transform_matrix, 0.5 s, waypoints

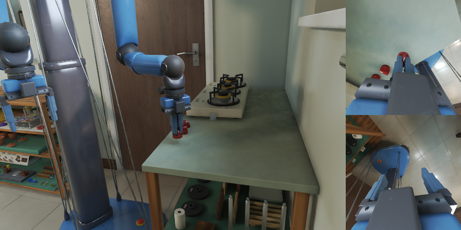R 215 -220 175, 0 0 -100, 0 -100 0, 94. L 361 182 53, 0 0 -100, -36 -93 0, 10. Base. Camera 957 -358 384, -71 63 -32, 68 73 -7
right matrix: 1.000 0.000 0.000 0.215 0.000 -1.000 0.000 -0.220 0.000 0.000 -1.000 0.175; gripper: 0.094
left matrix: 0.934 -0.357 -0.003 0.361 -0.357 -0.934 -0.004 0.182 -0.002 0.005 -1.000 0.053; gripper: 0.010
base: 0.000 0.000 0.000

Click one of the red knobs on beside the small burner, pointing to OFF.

left matrix: 0.993 -0.120 -0.006 0.315 -0.120 -0.993 -0.006 0.358 -0.005 0.006 -1.000 0.112; gripper: 0.000
